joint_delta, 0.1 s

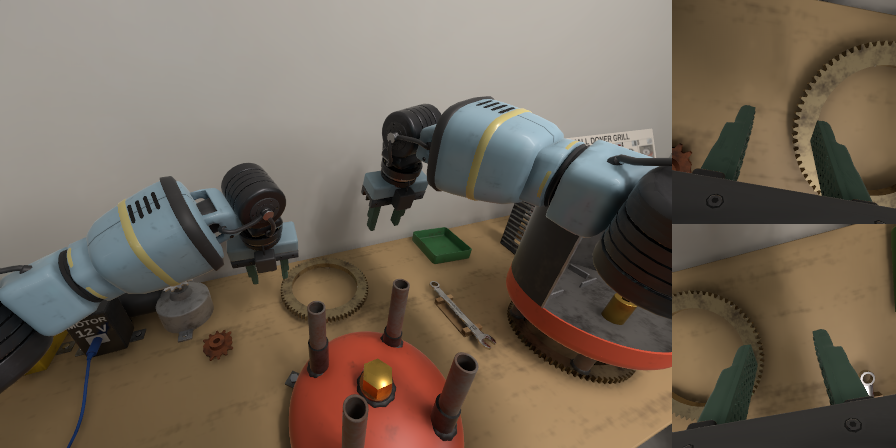R joints 140 9 -101 45 -80 77 17, 741 -105 154, 30 8 -95, 32 -95 2, 46. L joints 118 22 -72 81 -117 97 70, 654 127 83, 30 7 -95, 26 -96 1, 46. Torso joints 271. Base. Camera 245 0 436, 86 -1 -50, -1 -100 0

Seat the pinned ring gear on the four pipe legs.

R468482490524491485557500 L502471492461494493489500
